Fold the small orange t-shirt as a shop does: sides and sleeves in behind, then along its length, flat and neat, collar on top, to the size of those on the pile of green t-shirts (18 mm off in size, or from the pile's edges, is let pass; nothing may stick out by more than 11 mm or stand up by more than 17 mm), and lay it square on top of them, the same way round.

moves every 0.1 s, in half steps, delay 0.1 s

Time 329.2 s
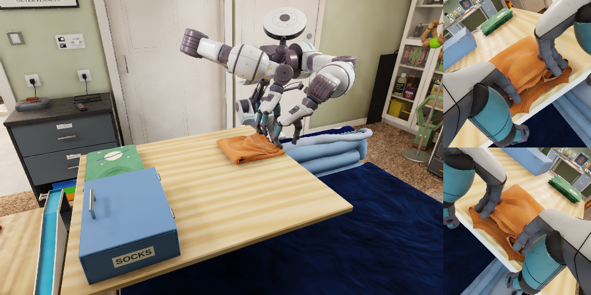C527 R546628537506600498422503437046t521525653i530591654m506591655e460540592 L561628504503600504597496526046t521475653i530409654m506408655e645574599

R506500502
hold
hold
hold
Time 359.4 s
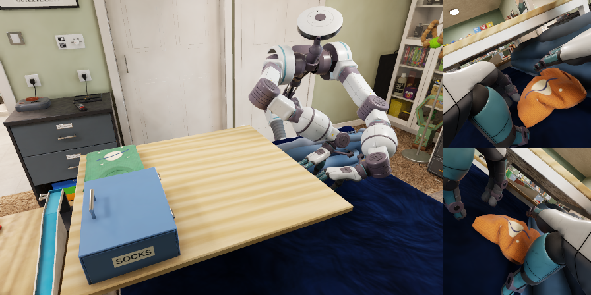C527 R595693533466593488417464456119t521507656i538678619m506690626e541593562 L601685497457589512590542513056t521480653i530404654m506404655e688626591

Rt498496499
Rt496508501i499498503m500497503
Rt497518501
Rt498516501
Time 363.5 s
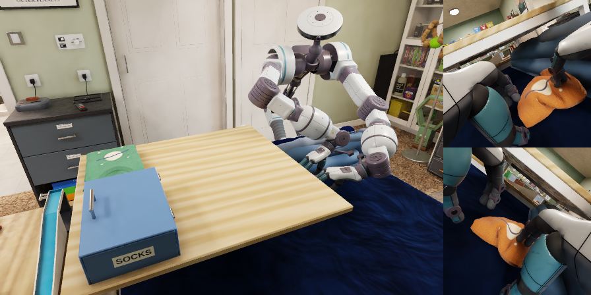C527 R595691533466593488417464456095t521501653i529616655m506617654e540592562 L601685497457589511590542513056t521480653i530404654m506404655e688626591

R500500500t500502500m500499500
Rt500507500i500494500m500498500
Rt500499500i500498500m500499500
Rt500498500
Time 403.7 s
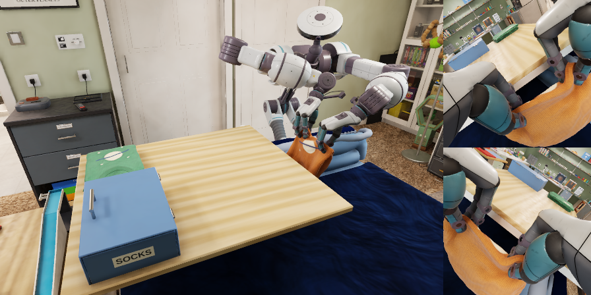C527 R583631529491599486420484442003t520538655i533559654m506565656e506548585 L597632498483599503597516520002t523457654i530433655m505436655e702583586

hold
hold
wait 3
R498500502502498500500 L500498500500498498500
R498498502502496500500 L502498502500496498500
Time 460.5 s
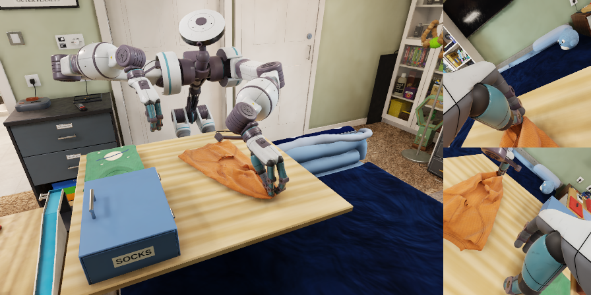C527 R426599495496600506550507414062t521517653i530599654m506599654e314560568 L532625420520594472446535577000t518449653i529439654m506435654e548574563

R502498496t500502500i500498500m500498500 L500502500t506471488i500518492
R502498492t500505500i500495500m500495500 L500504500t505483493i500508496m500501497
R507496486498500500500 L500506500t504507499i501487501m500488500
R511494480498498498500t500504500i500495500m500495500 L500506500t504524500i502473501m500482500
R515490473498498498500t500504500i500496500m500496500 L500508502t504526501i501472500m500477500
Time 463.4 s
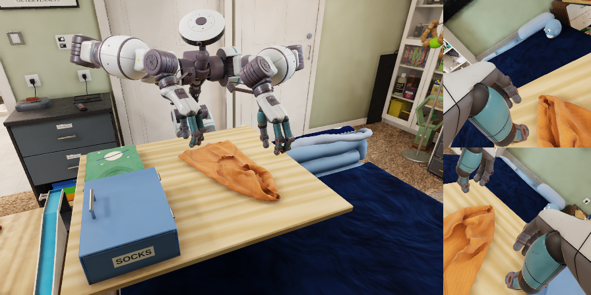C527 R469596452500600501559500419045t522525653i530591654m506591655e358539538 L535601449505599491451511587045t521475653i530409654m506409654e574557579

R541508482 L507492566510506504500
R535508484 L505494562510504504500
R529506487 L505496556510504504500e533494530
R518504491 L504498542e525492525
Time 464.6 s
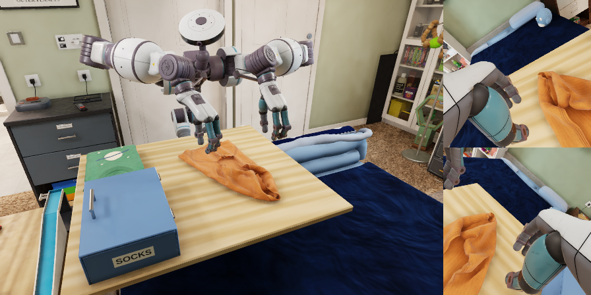C527 R480599447500600500560500420045t522525653i530591654m506591655e369539533 L537599469499600500455500589045t521475653i530409654m506409654e587554590

B510484510
B514478514
B518473517
B521469520
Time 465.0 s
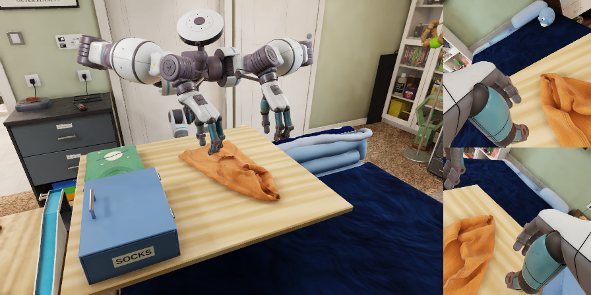C527 R483599442500600499562499421045t522525653i530591654m506591655e369539525 L538599466499600500453500588045t521475653i530409654m506409654e585554588

B523466522
B523465523
B523465523
B523466522
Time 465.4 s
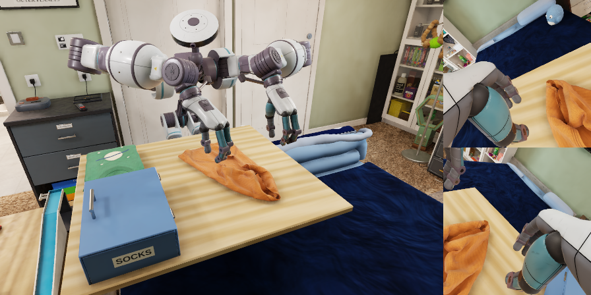C527 R488599430500600500567500425045t522525653i530591654m506591655e370539506 L542599458499600500447500585045t521475653i530409654m506409654e581554583

B521468520
B519472518
B516477515
B512482512
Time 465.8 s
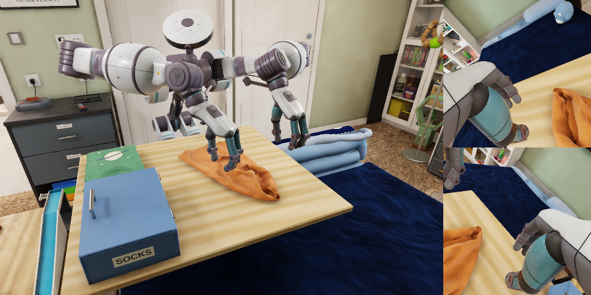C527 R494599419500600500571500430045t522525653i530591654m506591655e371539488 L546599450500600500442500582045t521475653i530409654m506409654e578554578

B507488508
hold
hold
hold
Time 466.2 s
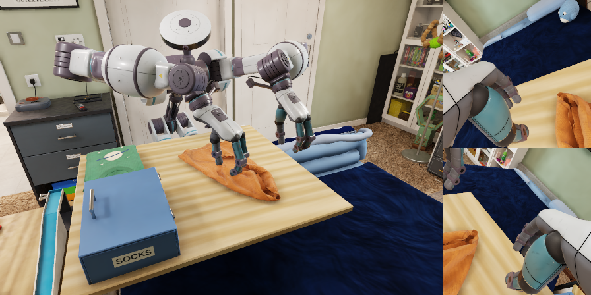C527 R497599415500600500573500431045t522525653i530591654m506591655e373539481 L548599447499600500440500580045t521475653i530409654m506409654e577554576

hold
hold
hold
L500500500
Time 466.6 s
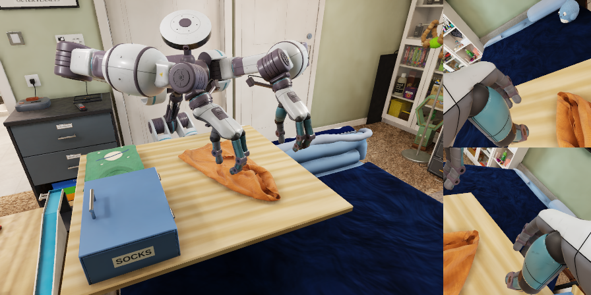C527 R497599416500600500573500431045t522525653i530591654m506591655e372539481 L548599448499600500440500580045t521475653i530409654m506409654e577554576

hold
hold
hold
hold
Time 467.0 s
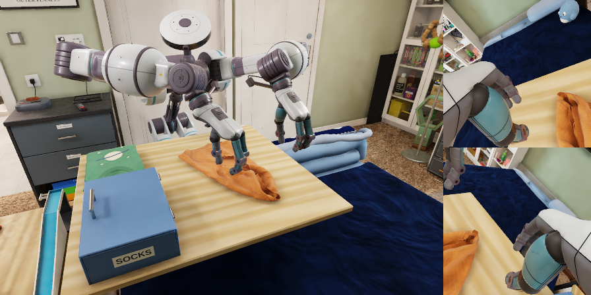C527 R497599416500600500573500431045t522525653i530591654m506591655e372539481 L548599448499600500440500580045t521475653i530409654m506409654e577554576

R502502502500496500500t500497500i500502500m500502500 L500500502500504500500
R504504506500494500500 L502500504500506500500
R507508512500488500500t500498500m500502500 L504502506498512500500
R513510519500482500500 L504504510498518500500
R517514523500476500500 L503504512498522500500
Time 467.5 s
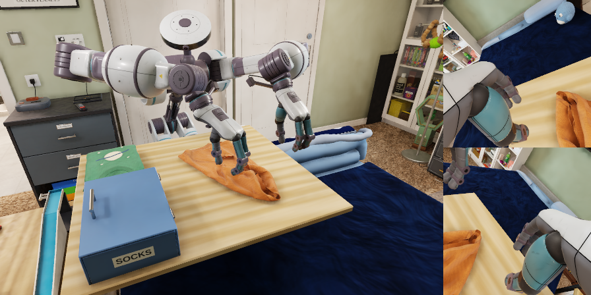C527 R498600417500600500576500435050t521523653i530593654m506593655e372540481 L548599448500600499444500583045t521475653i530409654m506409654e578555577

R519516525500474500500 L503504514498526500500
R517520525500472500500 L505504514496528500500
R517518525500472500500 L505506514496528500500e523516529
R519520527502472500500 L505504514498530500500e521510531
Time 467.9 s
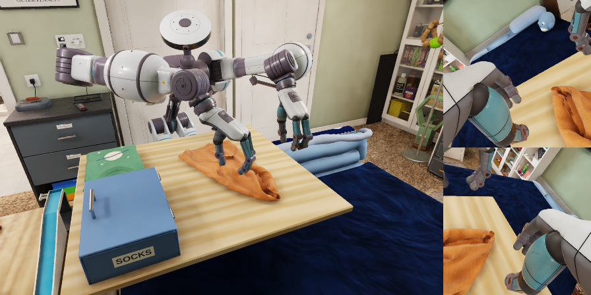C527 R501603422500600499587499450050t521523653i530593654m506593655e373544479 L549600451500600498460502592045t521475653i530409654m506409654e583558583

R519518527502470500500 L503504514498530502500
R519518527500470500500 L505504514498528502500
R519518527500472500500 L505506516498528500500
R519520527502472500500 L505504516496528500500
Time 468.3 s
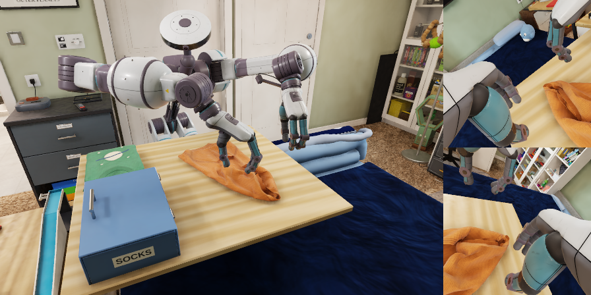C527 R505607428500600499595500470050t521523653i530593654m506593655e374549477 L550601454500600496481504598045t521475653i530409654m506409654e587561588

R519518527502472500500 L503504514496528502500
R519520527502470500500 L505506514498528502500
R519518527500470500500 L505506514498530500500
R517520525500472500500 L505504514498530500500e509514514
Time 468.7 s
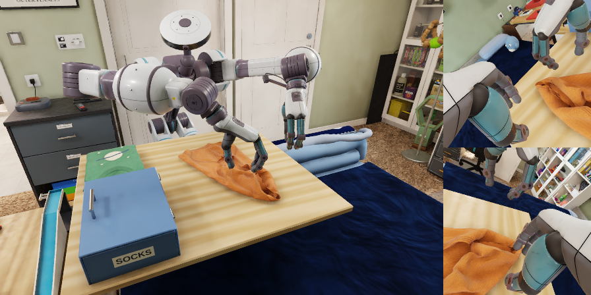C527 R509611434500600500600500491050t521523653i530593654m506593655e378554475 L551602457499600494502506600045t521475653i530409654m506409654e590566593

R519518525500472500500 L505506514498528500500
R519518527502472500500 L505502514498528500500
R519518527502472502500 L505504514498526502500
R515516523500476502500 L505506512498524502500
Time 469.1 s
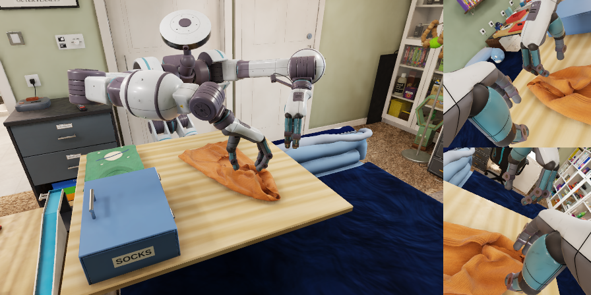C527 R513614439501600500599500512050t521523653i530593654m506593655e382558473 L552603460498600493523508597045t521475653i530409654m506409654e592570596

R513514519500480500500 L504504510498520500500
R509510514500486500500 L502502508500514500500
R506506508500490500500 L500502506500510500500
hold
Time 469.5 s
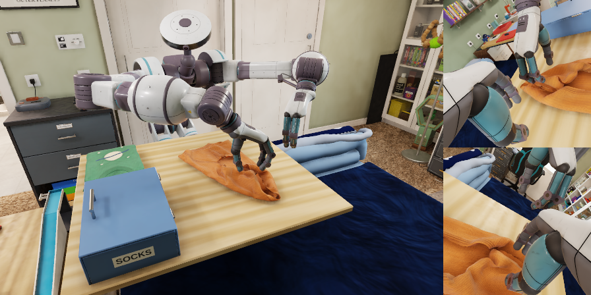C527 R516617443500600500596500527050t521523653i530593654m506593655e386561472 L553604462497600492537509592045t521475653i530409654m506409654e593574597

L500500500
R500500500
hold
hold
R500506500
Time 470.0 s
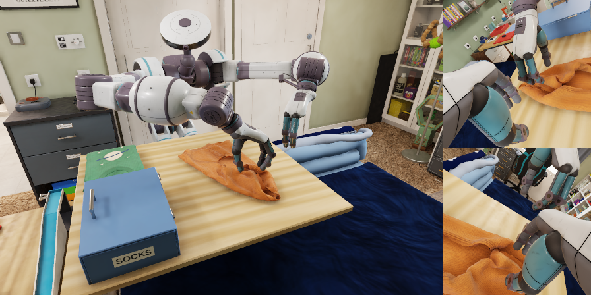C527 R516618444500600500596500529050t521523653i530593654m506593655e387562472 L553604463497600492539509592045t521475653i530409654m506409654e593574597

R500514500
R498522500e496518498
R498526500502500500500
R496528500
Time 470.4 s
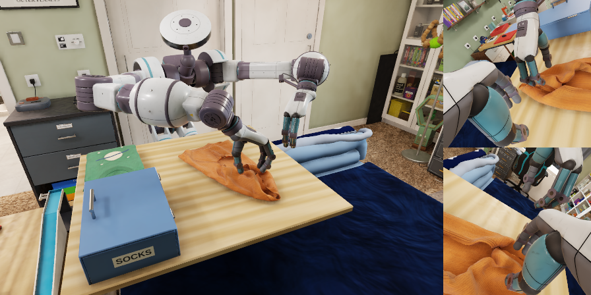C527 R516620444500600500596500529050t521523653i530593654m506593655e387563472 L553604463497600492539509592045t521475653i530409654m506409654e593574597

R498528502
R498528502
R498526502
R498522500
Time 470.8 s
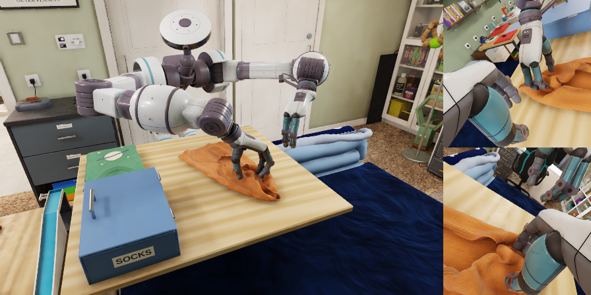C527 R516626444500600501596500529050t521523653i530593654m506593655e386567472 L553604462497600492539509592045t521475653i530409654m506409654e593574597

R500518500
hold
R500504502
hold
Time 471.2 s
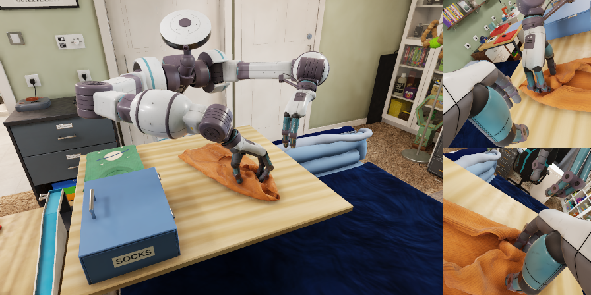C527 R516630444500600501596500529050t521523653i530593654m506593655e386568471 L553604462497600492539509592045t521475653i530409654m506409654e593574597

hold
Rt500502500i500499500m500498500
Rt500505500i500496500m500495500
Rt500505500m500495500
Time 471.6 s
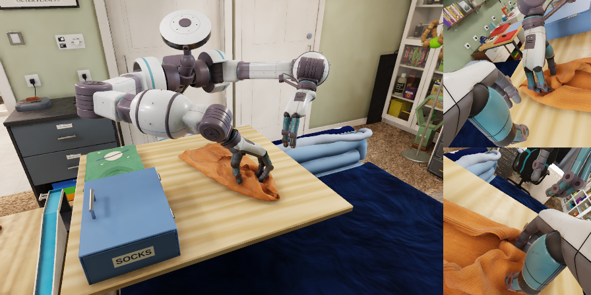C527 R515630444500600501596500529048t521524653i530592654m506592655e386568471 L553604463497600492539509592045t521475653i530409654m506409654e593574597

Rt500504500i500496500m500495500
Rt500504500i500496500m500495500
Ri500496500m500495500
Rt500504500i500496500m500495500
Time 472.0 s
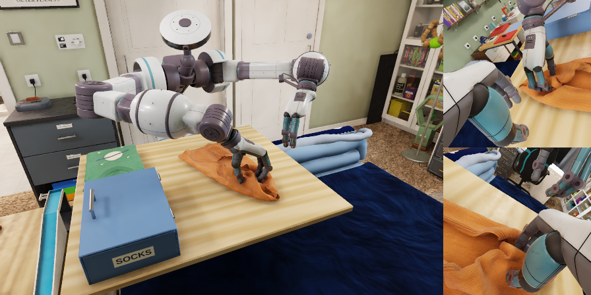C527 R515630444500600501596500529037t522529653i530587654m506586655e386568471 L553604463497600492539509592045t521475653i530409654m506409654e593574597

Rt500504500i500496500m500495500
Rt500504500i500496500m500495500
Rt500504500i500496500m500495500
Rt500504500i500495500m500495500
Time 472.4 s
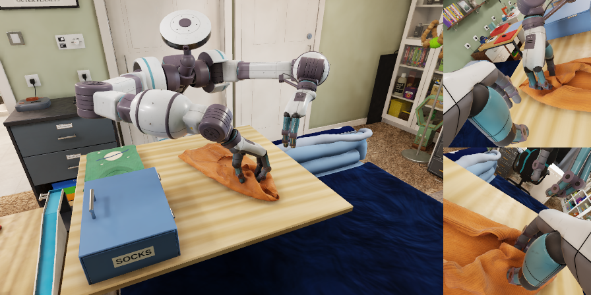C527 R515630444500600501596500529027t522533653i529582654m506580655e386568471 L553604463497600492539509592045t521475653i530409654m506409654e593574597

Rt500504500i500495500m500494500
Rt500505500i500495500m500494500
Rt499505500i500495500m500494500
Rt499505500i500495500m500494500
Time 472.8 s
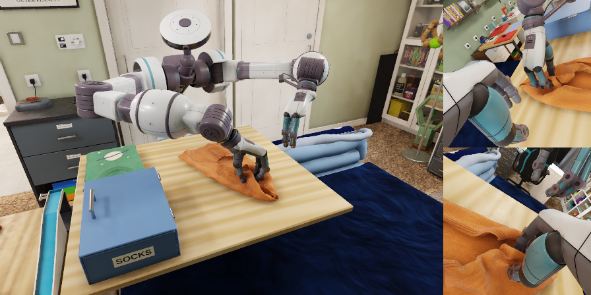C527 R516630444500600501596500529016t522538653i529576655m506573655e386568471 L553604463497600492539509592045t521475653i530409654m506409654e593574597

Rt500505500i500495500m500494499
Rt500506500i500495500m500493499
Rt500506500i500494500m500494500
Rt500506500i500494500m500494500
